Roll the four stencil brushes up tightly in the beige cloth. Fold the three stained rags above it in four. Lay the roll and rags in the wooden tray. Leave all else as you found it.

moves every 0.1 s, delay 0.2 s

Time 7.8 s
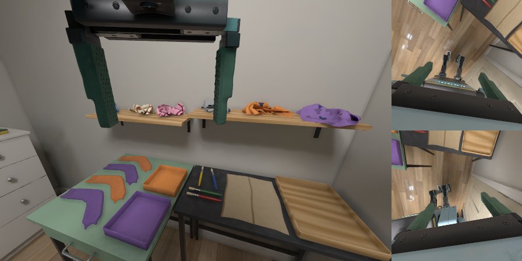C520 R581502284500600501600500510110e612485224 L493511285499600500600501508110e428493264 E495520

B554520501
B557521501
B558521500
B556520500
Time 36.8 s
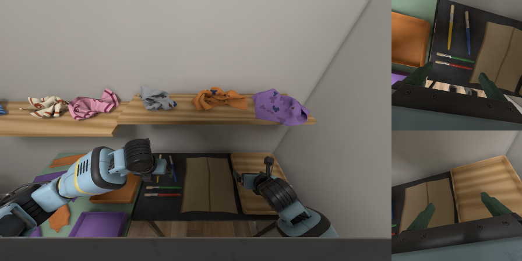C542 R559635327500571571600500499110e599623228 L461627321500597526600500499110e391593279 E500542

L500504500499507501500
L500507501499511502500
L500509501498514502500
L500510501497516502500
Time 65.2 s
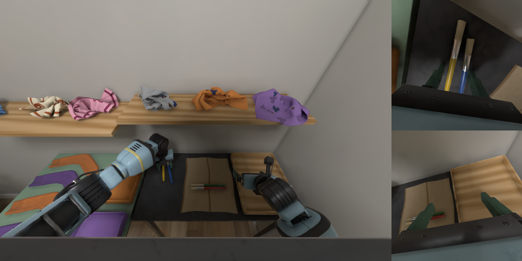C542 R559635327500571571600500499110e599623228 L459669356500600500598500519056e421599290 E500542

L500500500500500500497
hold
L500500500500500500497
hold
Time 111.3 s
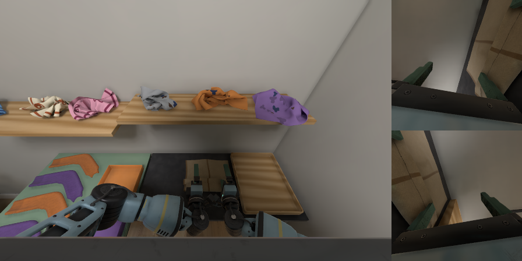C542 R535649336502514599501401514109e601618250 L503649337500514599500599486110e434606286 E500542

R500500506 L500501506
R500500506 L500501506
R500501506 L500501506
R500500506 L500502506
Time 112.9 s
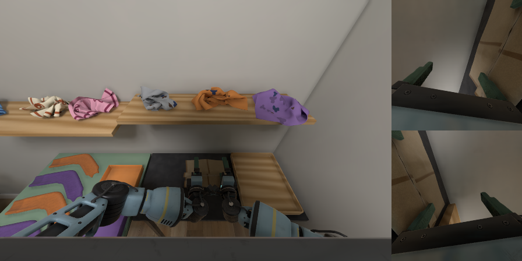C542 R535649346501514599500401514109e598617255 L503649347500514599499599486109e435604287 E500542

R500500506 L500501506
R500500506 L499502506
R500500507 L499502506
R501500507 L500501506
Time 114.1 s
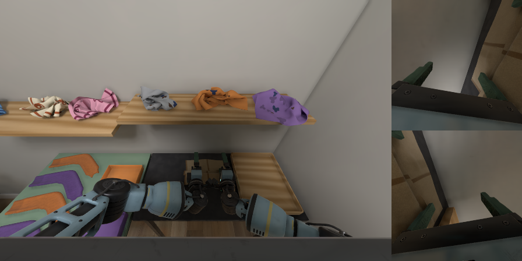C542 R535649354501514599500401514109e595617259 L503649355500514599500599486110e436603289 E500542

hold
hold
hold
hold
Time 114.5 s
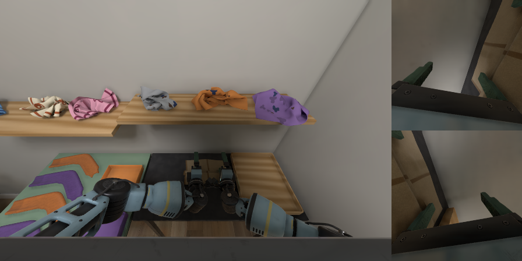C542 R535649354501514599500401514109e595617259 L503649355500514599500599486110e436603289 E500542

hold
hold
hold
hold
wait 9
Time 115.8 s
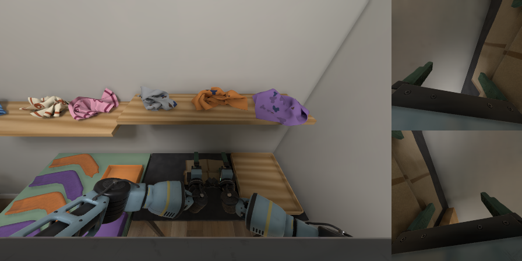C542 R535649354501514599500401514109e595617259 L503649355500514599500599486110e436603289 E500542

hold
hold
hold
hold
hold
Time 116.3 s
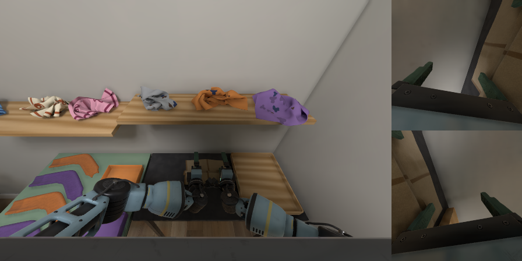C542 R535649354501514599500401514109e595617259 L503649355500514599500599486110e436603289 E500542

hold
hold
hold
hold
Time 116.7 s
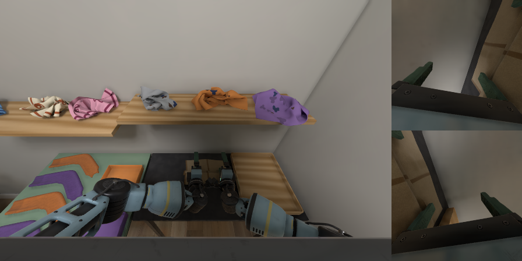C542 R535649354501514599500401514109e595617259 L503649355500514599500599486110e436603289 E500542

hold
hold
hold
hold
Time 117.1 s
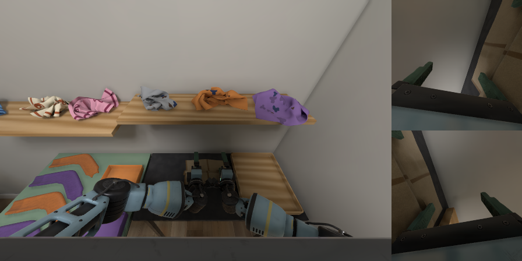C542 R535649354501514599500401514109e595617259 L503649355500514599500599486110e436603289 E500542

hold
hold
hold
hold
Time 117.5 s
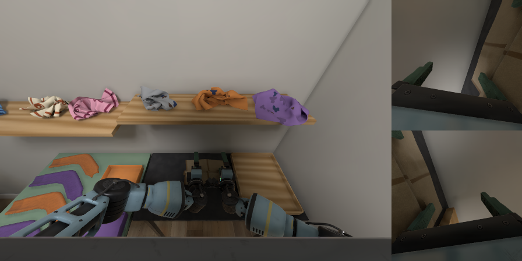C542 R535649354501514599500401514109e595617259 L503649355500514599500599486110e436603289 E500542

hold
hold
hold
hold
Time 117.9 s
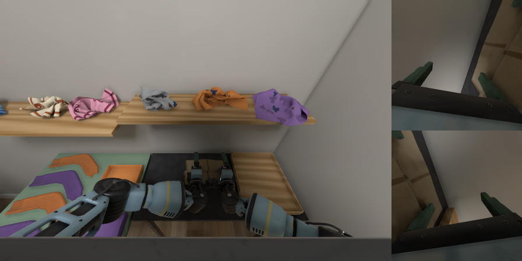C542 R535649354501514599500401514109e595617259 L503649355500514599500599486110e436603289 E500542

hold
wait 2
L500502499500500500500
R500500497 L500502497
R499501494500499500500 L501502494
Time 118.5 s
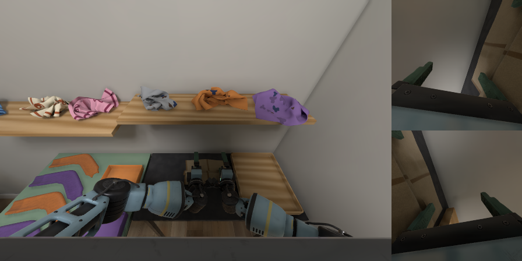C542 R535649354501514599500401514109e595617259 L503649355500514599500599486110e436603289 E500542

R499501493 L501502492500501500500
R500501493 L501502492
R500501493 L500502492
R500501493 L500502492
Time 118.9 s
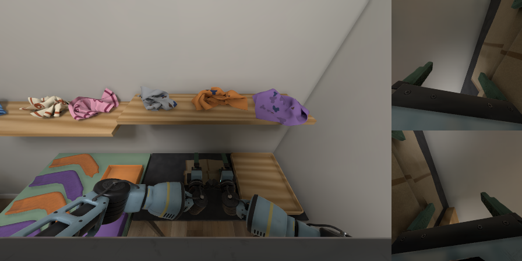C542 R535649352501514599500401514109e596617258 L503649353501514599500599486109e436603288 E500542

R500501493 L500502492
R500501493 L500502493
R500501493 L500502493
R500501493 L500502493
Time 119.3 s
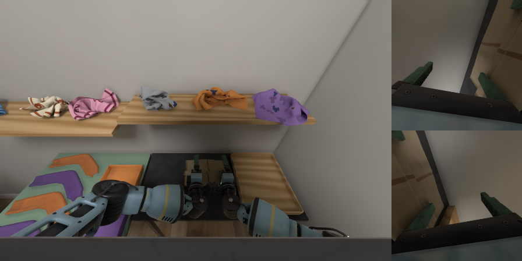C542 R535649349501514599500401514109e597617256 L503649350501514599500599486109e435604288 E500542

R500501493 L500502493
R500501493 L500502493
R500501493 L500501492
R500501493 L500502492
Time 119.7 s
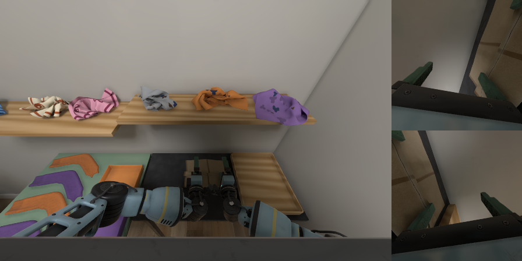C542 R535649346501514599500401514109e598617254 L503649347501514599500599486109e434604287 E500542

R500501493 L500502493
R500501493 L500501493
R500501493 L500501493
R500501493 L500502493
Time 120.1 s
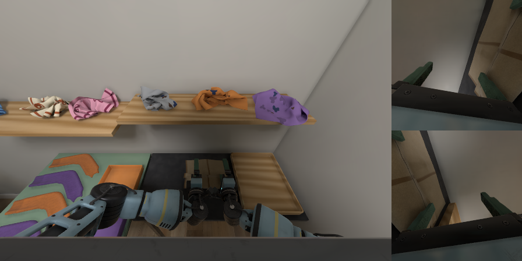C542 R535649343501514599500401514109e599618252 L503649344501514599500599486109e434605286 E500542

R500501493 L500502493
R500501493 L500501492
R500501493 L500502492
R500501493 L500502493
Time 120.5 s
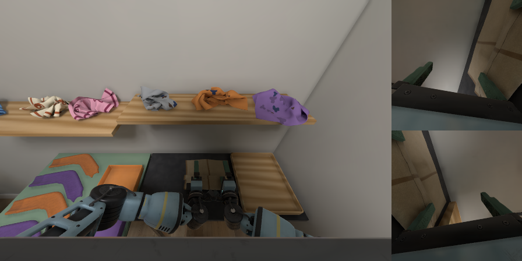C542 R535649340501514599500401514109e600618251 L503649341501514599500599486109e433606285 E500542

R500501493 L500502493
R500501493 L500502493
R500501493 L500502493
R500501493 L500502492
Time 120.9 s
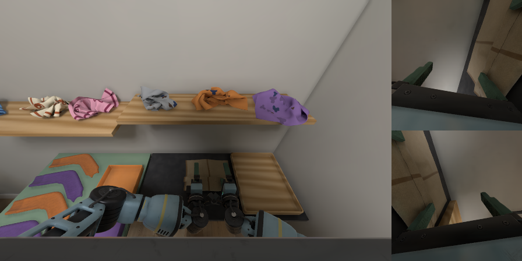C542 R535649337501514599500401514109e601618249 L503649338501514599500599486109e433607284 E500542

R500501493 L500502492
R500501493 L500501493
R500501493 L500501493
R500501494 L500502493
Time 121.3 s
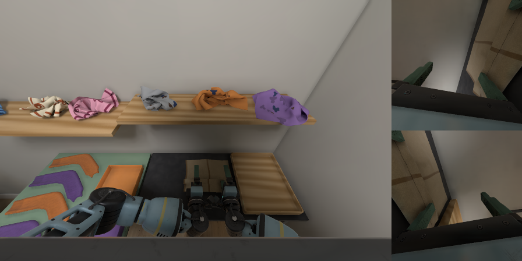C542 R535649334501514599500401514109e601618247 L503649335501514599500599486109e432608283 E500542

R499501496
hold
hold
R500501500
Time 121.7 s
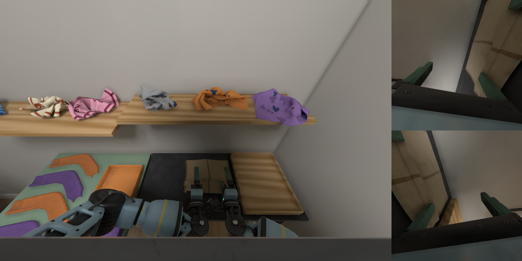C542 R535649332501514599500401514109e602618246 L503649332501514599500599486110e432608283 E500542

hold
hold
hold
hold
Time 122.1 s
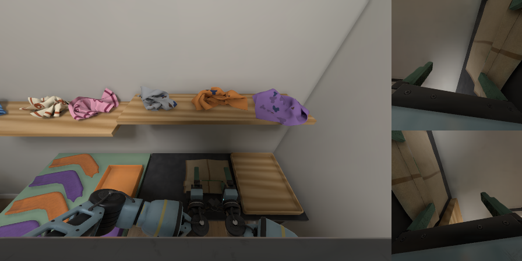C542 R535649332501514599500401514109e602618246 L503649332501514599500599486110e432608283 E500542

hold
hold
hold
hold
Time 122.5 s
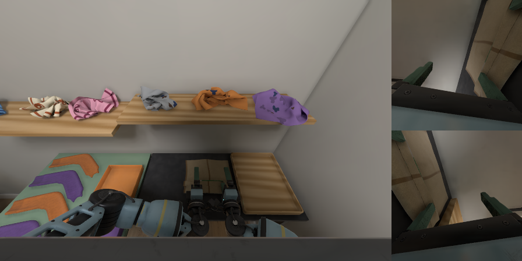C542 R535649332501514599500401514109e602618246 L503649332501514599500599486109e432608283 E500542

hold
hold
hold
hold
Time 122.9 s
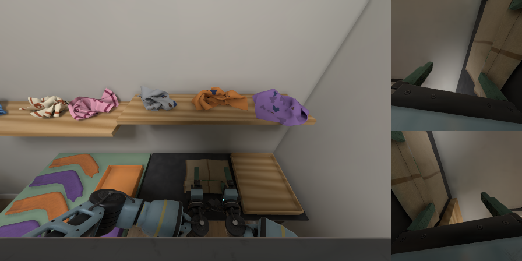C542 R535649332501514599500401514109e602618246 L503649332501514599500599486109e432608283 E500542

hold
hold
hold
hold
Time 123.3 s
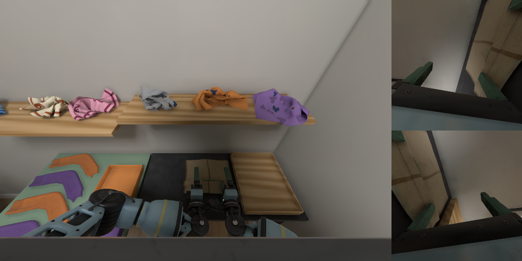C542 R535649332501514599500401514109e602618246 L503649332501514599500599486109e432608283 E500542

hold
hold
hold
hold
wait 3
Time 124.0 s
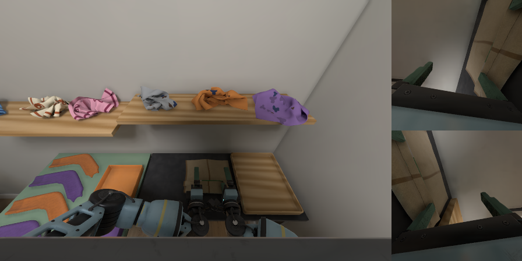C542 R535649332501514599500401514109e602618246 L503649332501514599500599486109e432608283 E500542

hold
hold
hold
hold
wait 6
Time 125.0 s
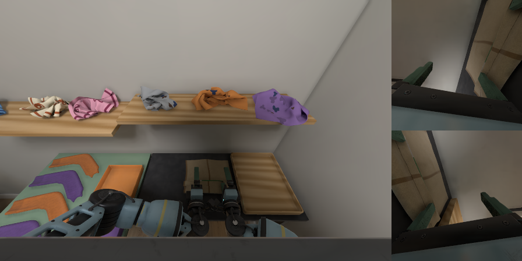C542 R535649332501514599500401514109e602618246 L503649332501514599500599486109e432608283 E500542

hold
hold
hold
hold
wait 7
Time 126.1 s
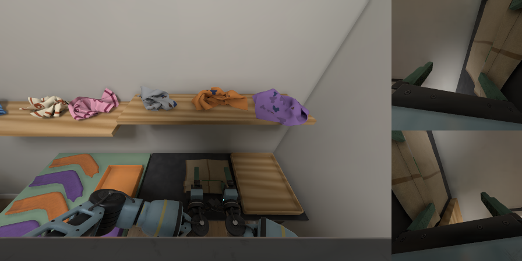C542 R535649332501514599500401514109e602618246 L503649332501514599500599486109e432608283 E500542

hold
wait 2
R500498501 L499498499
R500494501 L499495499
R500489501 L499489501
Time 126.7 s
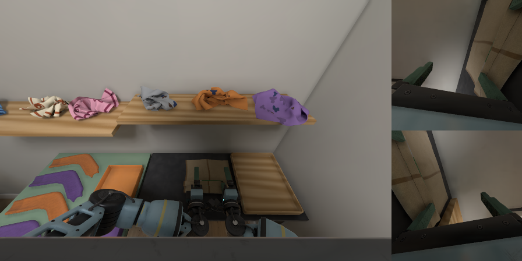C542 R535648332501514599500401514110e602618245 L503649332501514599500599486110e432608283 E500542

R500487501 L500486500
R500489500501500500500 L500488500
R501493500 L500492500
R500496500 L500496500
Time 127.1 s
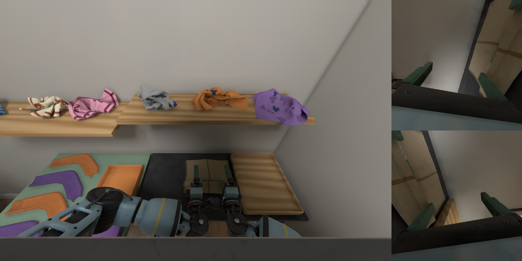C542 R535644332501514599500401514110e603618246 L503644332501514599500599486110e430607284 E500542

hold
L499500500
hold
hold
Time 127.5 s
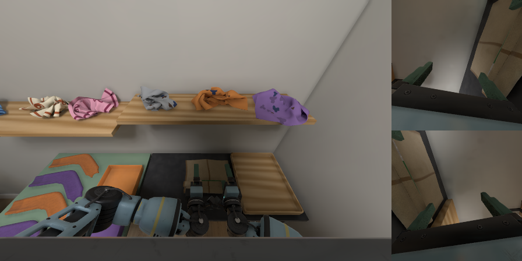C542 R535642332501513599500401513110e603617246 L503643332501514599500599486110e430607284 E500542

Re497504491
Re493509481
Re490511476
Re488511475
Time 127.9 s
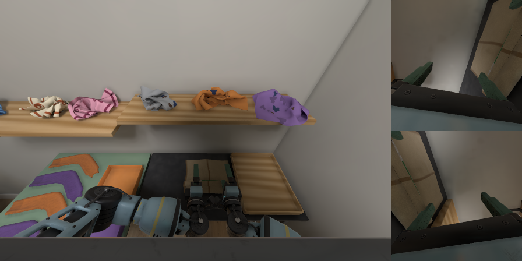C542 R535642332501513599500401513110e602619242 L502643332501514599500599486110e430607284 E500542

Re487510475
R500501499e485509475
Re484508476
Re489505484
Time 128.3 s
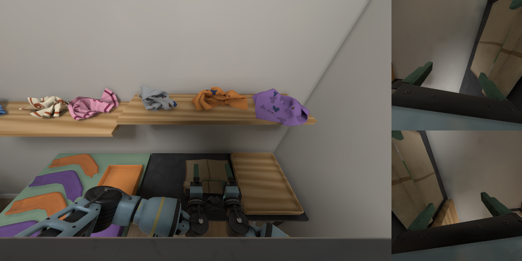C542 R535642332501514599500401514110e598623234 L502643332501514599500599486110e430607284 E500542

hold
hold
hold
R500499501 L500499501
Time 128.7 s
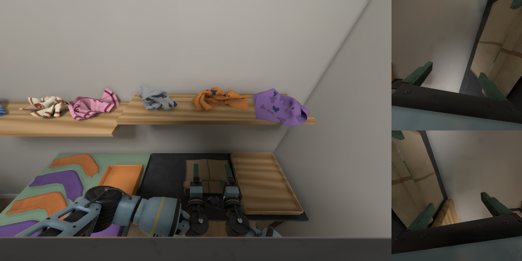C542 R535643332501513599500401513110e593625227 L502643332501514599500599486110e430607284 E500542

R500498501e501504500 L500498501e500502505
Re502508500 L500498501e499508509
R499500500e503513500 Le497515511
Re503516502 L501497501e496517512
Re503518501 L501498500e497519512
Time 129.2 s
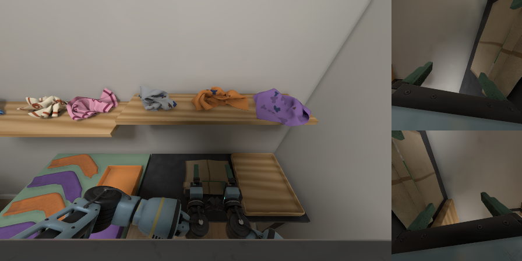C542 R535641330501514599500401514110e593625225 L502641330501515599500599485110e429606284 E500542

R500498500e503518501 L500499500e497519511
R500499500e502517501 Le498517509
R500500500e501513501 L500499501e499513506
R500501500e501508501 L500501500e500508503
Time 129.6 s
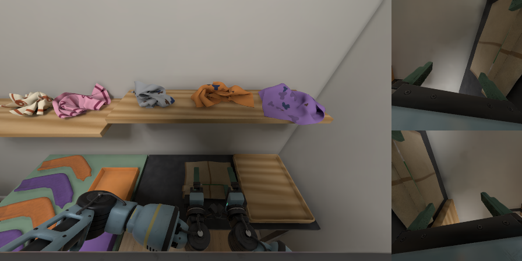C542 R535631320501514599500401514110e594625216 L502631320501515599500599485110e427606280 E500542

Re501503500 L500501500
R499500500500499500500
hold
hold
